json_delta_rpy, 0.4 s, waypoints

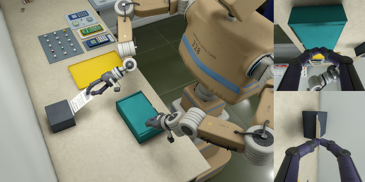R 592 -188 132, 90 -3 -43, 43 -1 90, 0, tips 0 -6 145, 0 6 146. L 406 82 140, 2 -64 -76, 100 3 0, 0, tips 0 8 146, 0 -6 147. Base. Camera 750 552 1053, -31 -55 -78, -88 47 2

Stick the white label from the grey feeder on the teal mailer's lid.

{"right": {"position": {"x": -67.2, "y": 33.7, "z": 32.9}, "rotation": {"roll": -0.4, "pitch": 0.7, "yaw": 21.7}, "thumb": {"thumb_x": 0.0, "thumb_y": 6.3, "thumb_z": -2.8}, "index": {"index_x": 0.0, "index_y": -10.8, "index_z": -5.0}}, "left": {"position": {"x": -0.4, "y": 0.2, "z": 0.0}, "rotation": {"roll": 0.1, "pitch": 0.0, "yaw": 0.0}, "thumb": {"thumb_x": 0.0, "thumb_y": -4.1, "thumb_z": -1.9}, "index": {"index_x": 0.0, "index_y": 7.1, "index_z": -2.6}}}
